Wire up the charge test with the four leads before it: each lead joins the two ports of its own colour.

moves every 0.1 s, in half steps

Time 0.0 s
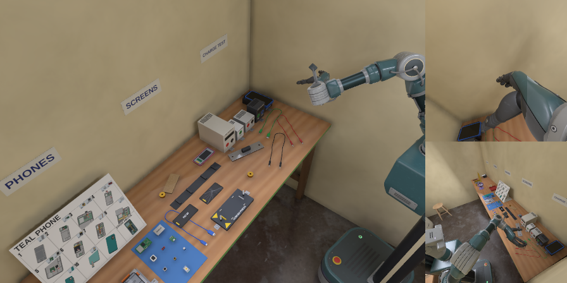C546 R591702541466547582591493542096t515488623i521606624m504606625r487607622l472604602e662660489

R501500497
R501494497
R501484497e498488501
R501470497e498472501
R501456497e498460501
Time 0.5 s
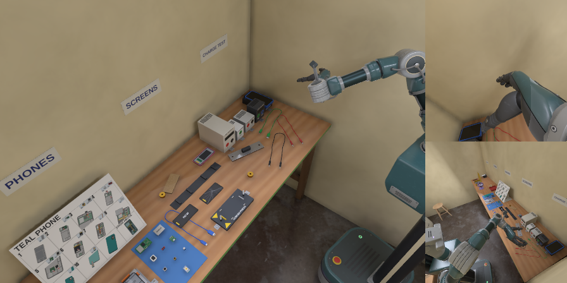C546 R591698541466547582591493542096t515488623i521606624m504606625r487607622l472604602e662657489

R501448497e500456500
R501446497e500456500
R501452497e498458501
R501458497e496460502
R501458497e496460502
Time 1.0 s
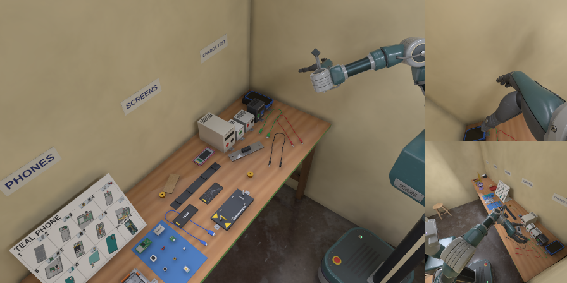C546 R592685541466547582591493542096t515488623i521606624m504606625r487607622l472604602e662646489

R500458496e498460501
R500458496e498460501
R501456497e498460501
R501456497e498460501
R501458497e498460501
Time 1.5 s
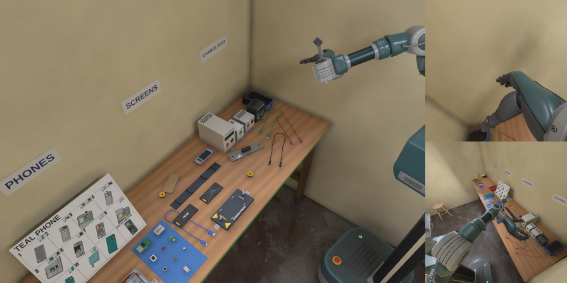C546 R592674541466547582591493542096t515488623i521606624m504606625r487607622l472604602e662635489

R501458497e496460502
R501464497e495460503
R501478497e493470504
hold
hold
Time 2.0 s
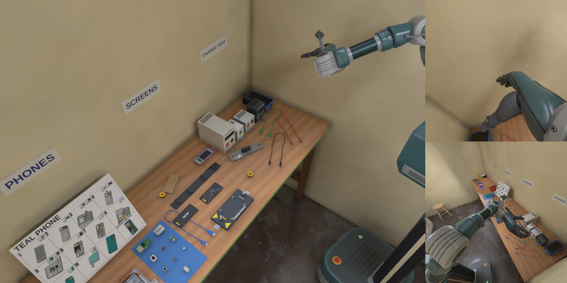C546 R591669541466547582591493542096t515488623i521606624m504606625r487607622l472604602e662626490

hold
hold
R500496496
B501502502
B503508510
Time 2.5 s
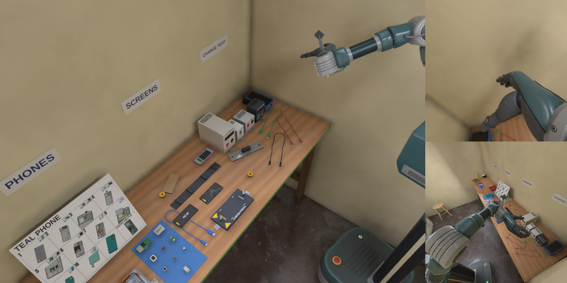C546 R591668541466547581590493542096t515488623i521606624m504606625r487607622l472604602e661626489

B508519522
B512531537
B516542549
B519551560
R500498496 B521557567
